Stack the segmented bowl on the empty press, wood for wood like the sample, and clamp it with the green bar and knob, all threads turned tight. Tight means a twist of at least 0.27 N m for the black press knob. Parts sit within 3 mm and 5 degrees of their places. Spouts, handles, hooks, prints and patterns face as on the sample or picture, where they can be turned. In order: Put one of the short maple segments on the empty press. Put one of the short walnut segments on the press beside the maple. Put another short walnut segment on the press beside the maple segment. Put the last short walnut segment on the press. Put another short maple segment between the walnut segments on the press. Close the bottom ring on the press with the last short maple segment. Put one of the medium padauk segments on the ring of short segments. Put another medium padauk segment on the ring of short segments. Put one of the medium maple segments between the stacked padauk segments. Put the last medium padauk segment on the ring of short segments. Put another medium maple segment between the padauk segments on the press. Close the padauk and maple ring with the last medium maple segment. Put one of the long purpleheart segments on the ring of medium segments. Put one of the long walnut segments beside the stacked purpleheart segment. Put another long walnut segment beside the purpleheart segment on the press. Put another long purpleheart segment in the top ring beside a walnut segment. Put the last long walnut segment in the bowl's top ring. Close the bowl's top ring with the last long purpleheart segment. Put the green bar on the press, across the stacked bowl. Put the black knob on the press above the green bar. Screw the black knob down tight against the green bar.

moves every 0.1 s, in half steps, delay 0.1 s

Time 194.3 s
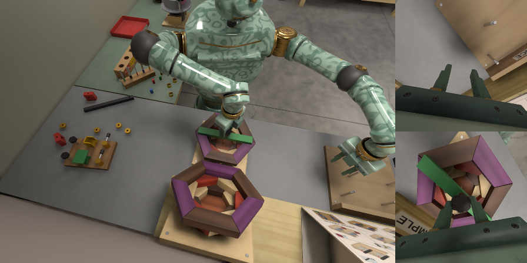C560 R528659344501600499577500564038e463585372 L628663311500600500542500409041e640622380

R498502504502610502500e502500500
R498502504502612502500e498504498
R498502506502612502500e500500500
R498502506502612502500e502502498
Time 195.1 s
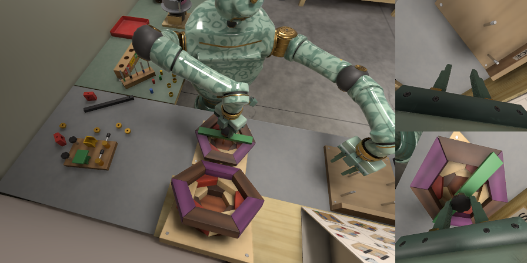C560 R527659344500600499556499417038e465582374 L628663311500600500542500409041e640622380

hold
R498502504502502500500
hold
hold
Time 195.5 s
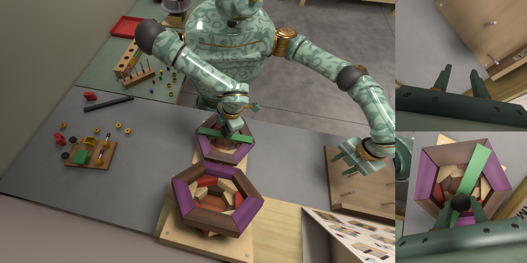C560 R527659344500600499538499407038e467579376 L629663311500600500542500409041e640622380

R498502504502498500516
hold
hold
hold
R502498502502490500500
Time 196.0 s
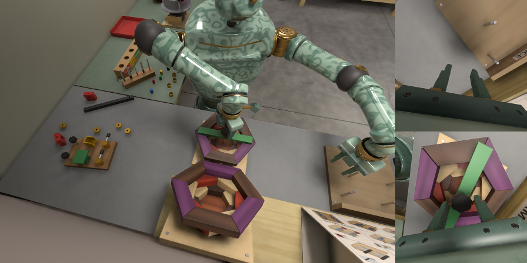C560 R527659345500600500538500408054e467580376 L628663311500600500542500409041e640622380

R502498502500452500500
R500498502500412500500
R500496502500392498500
R500498500500388498500
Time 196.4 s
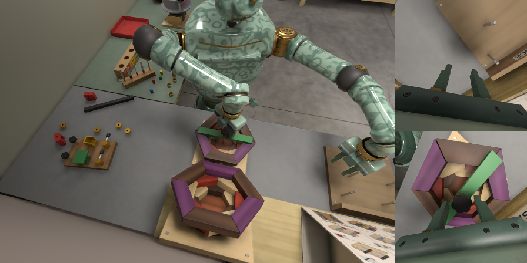C560 R527659345500600500567500426054e465583374 L628663311500600500542500409041e640622380

R500500500500388500500
R500498500500390500500
R500498502500390498500
R500500502500388498500
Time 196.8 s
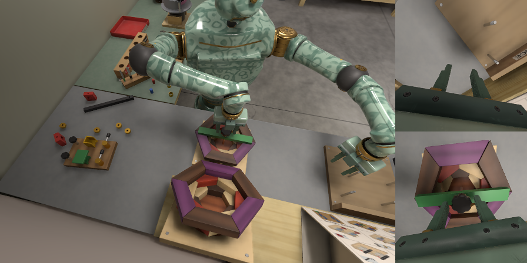C560 R527659345500600500600500500054e460593368 L628663311500600500542500409041e640622380

R500500500500388500500
R500498500500388500500
R500498502500388498500
R500500502500390498500
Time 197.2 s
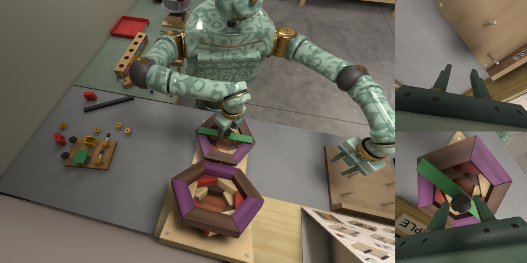C560 R527659345500600500567500575054e458603364 L628663311500600500542500409041e640622380

R500500502500390500500
R500500500500388500500
R500498502500388500500
R500498502498390498500
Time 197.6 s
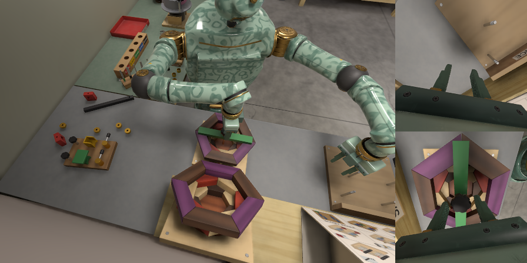C560 R527659345500600501489499599054e458613362 L628663311500600500542500409041e640622380

R500500502498390498500
R500500500500388500500e510548492
R500498500500388500500
R500500500500396500479e506528498
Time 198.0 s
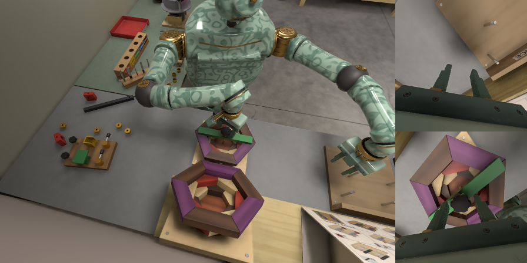C560 R527659345500600500419500559054e459622360 L628663311500600500542500409041e640622380

R500500502498436500500
R500498502498478500500
hold
R500498504500508500500
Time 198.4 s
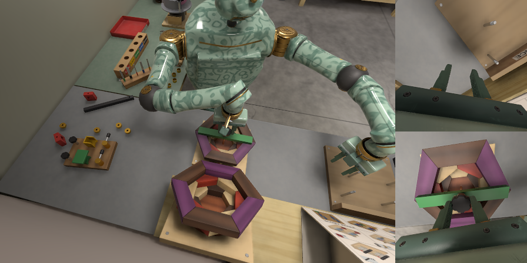C560 R527659345500600500401500512038e460626360 L629663311500600500542500409041e640622380

R500500504500550500494
R500500504500596500500
R500500504500618500500
R500500504500622502500
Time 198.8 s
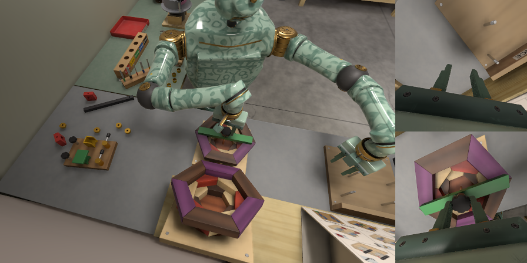C560 R527659345500600500411500546038e459621360 L628663311500600500542500409041e640622380

R500500504500622502500e498454508
R500500504502622502500
R500500504502622502500
R500500504502622502500
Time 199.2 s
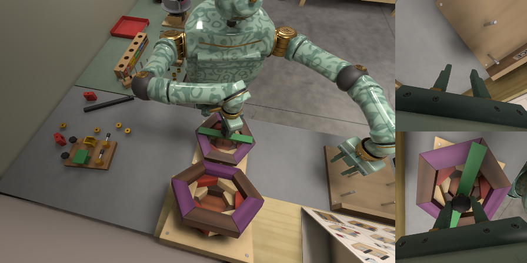C560 R527659345501600500481500598038e457611362 L628663311500600500542500409041e640622380

R500500502502622502500
R500502502502620502500
R500502502502620502500
R500502502502620502500
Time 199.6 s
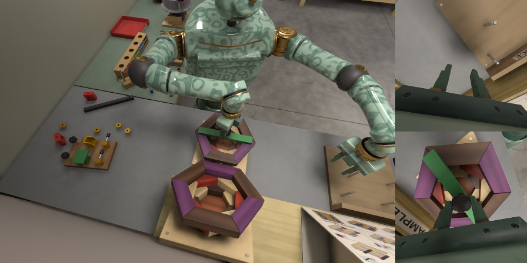C560 R527659345501600499556500583038e458600366 L628663311500600500542500409041e640622380

R500502502502620502500
R500502502502612502500
R498502502502570502500
R498502502502526500500
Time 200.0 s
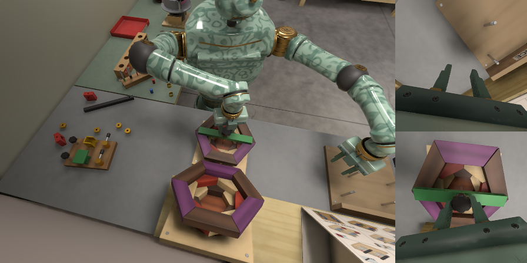C560 R527659345500600499600500499038e461590370 L628663311500600500542500409041e640622380

hold
hold
R498502502502500500516
hold
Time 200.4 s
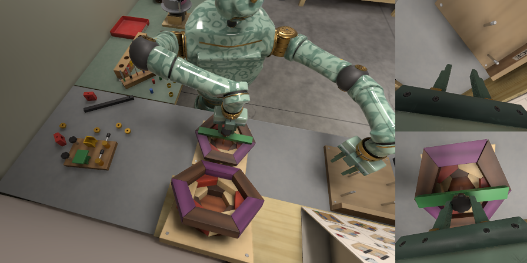C560 R528659345500600499599499488038e462588371 L628663311500600500542500409041e640622380

R500500502502500500500
hold
R500498502500494500500
R500498500500462500500
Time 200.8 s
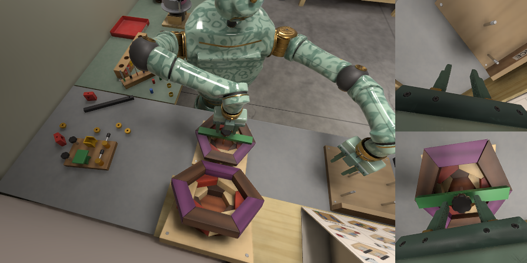C560 R527659345500600500599500487054e462589370 L628663311500600500542500409041e640622380

R500498500500426500500
R500498500500410500500
R500498502500406498500
R500498502500406498500
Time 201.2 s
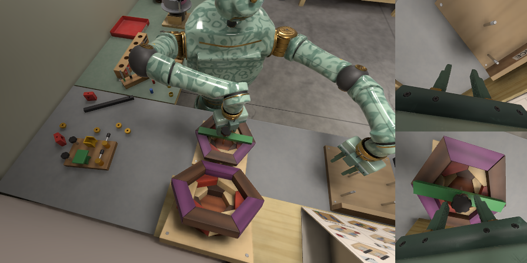C560 R527659345500600500595500532054e460594368 L628663311500600500542500409041e640622380

R498498500500414500479
R500500500500446500500
hold
hold
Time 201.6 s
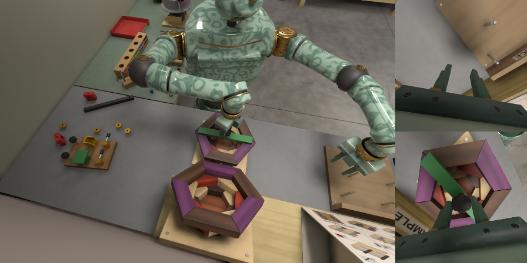C560 R527659345500600501561500579039e458601365 L628663311500600500542500409041e640622380

R500500502500508500500
R500500502500546500494
R500500502500588500500
R500500502500610502500
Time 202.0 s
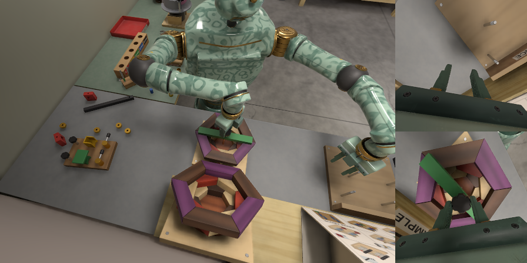C560 R527659345500600501571500571038e459599366 L628663311500600500542500409041e640622380

R500500502500614502500
R500502502500614502500
R498502502500608504500
R498502502500570502500
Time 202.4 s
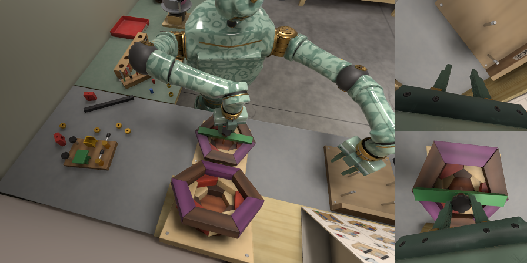C560 R528658345501600500600499498038e461590370 L628663311500600500542500409041e640622380

R498502502500530502500
hold
hold
R498502502502508502517
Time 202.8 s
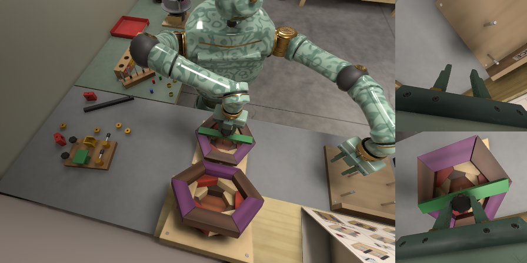C560 R528658345501600500595499470038e463587372 L628663311500600500542500409041e640622380

hold
hold
hold
hold
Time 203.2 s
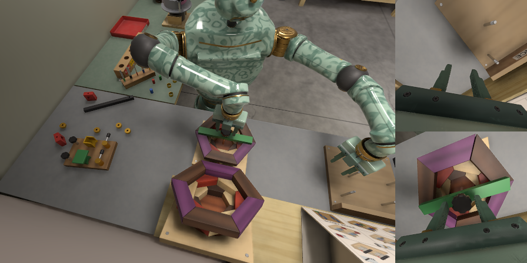C560 R527659345500600501595500467055e463587372 L628663311500600500542500409041e640622380

R500496500
R498492500
R496482502
R488468501
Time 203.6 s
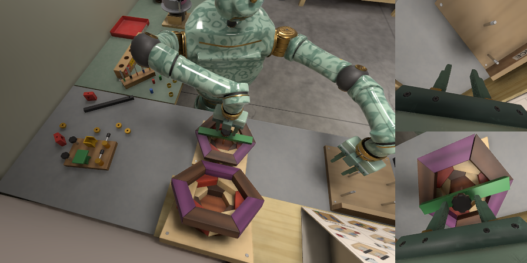C560 R527658345500600501594500467055e463586372 L628663311500600500542500409041e640622380

R456454500
R422448498498500500532
R394452497
R378462496
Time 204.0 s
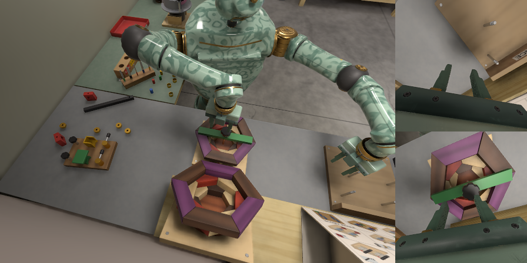C560 R518649345500600500594500467064e455583376 L629663311500600500542500409041e640622380

R372470496e398520537
R372476496e400530539
R380482496e414528542
R390486499
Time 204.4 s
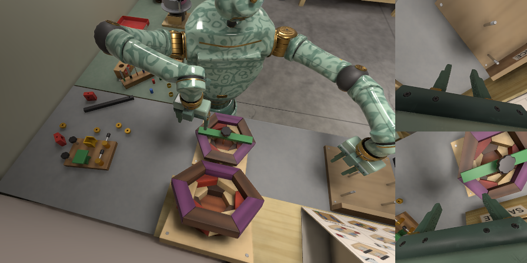C560 R492643344501600500594499467087e432586385 L628663311500600500542500409041e640622380

R406492500
R422498498
R444504497
R464506498
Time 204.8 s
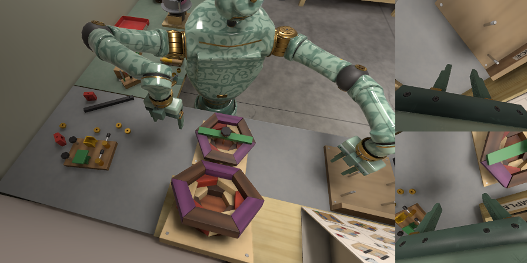C560 R471641344501600500594499467087e419591393 L628663311500600500542500409041e640622380

R484506501
R494504502
hold
hold
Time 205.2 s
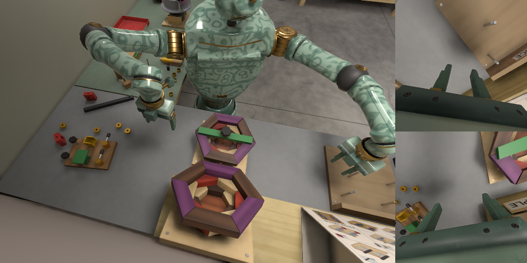C560 R467642343500600500594500467087e417593395 L628663311500600500542500409041e640622380

hold
hold
hold
hold
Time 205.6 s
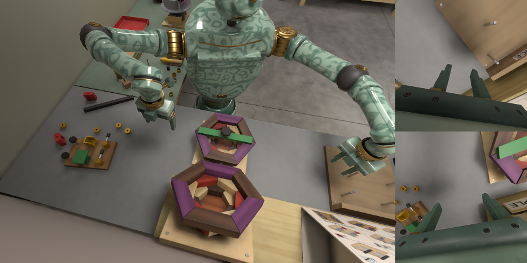C560 R466642343500600500594500467087e417593395 L628663311500600500542500409041e640622380

hold
hold
hold
hold
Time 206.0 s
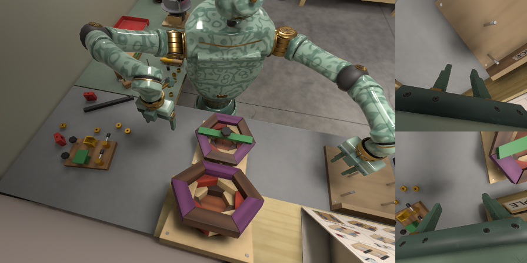C560 R466642343500600500594500467087e417593395 L628663311500600500542500409041e640622380

done
